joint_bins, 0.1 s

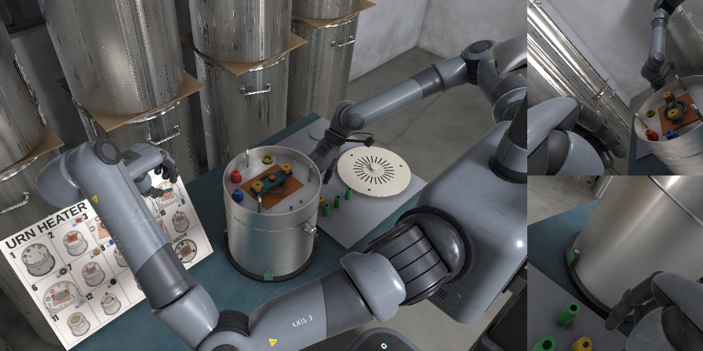R joints 69 65 -88 110 107 -36 -45, 493 -98 72, 0 0 -100, 2 100 0, 16, tips 17 24 123, 26 69 125, 6 44 75, -13 40 67. L joints 26 63 17 92 115 -99 -47, 523 367 374, 10 -33 -94, -26 90 -35, 20, tips 17 -29 123, 25 -65 125, 6 -65 124, -14 -66 121. Torso joints 623. Base. Camera -51 624 991, 52 -48 -70, -67 -74 0

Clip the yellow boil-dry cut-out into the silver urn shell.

126 126 126 127 124 131 129 44 128 128 128 128 128 128 128 128 128 128 128 128 128 128 128 128 128 128 128 53 128 128 128 128 128 128 128 128 128 128 128 128 128 128 128 128
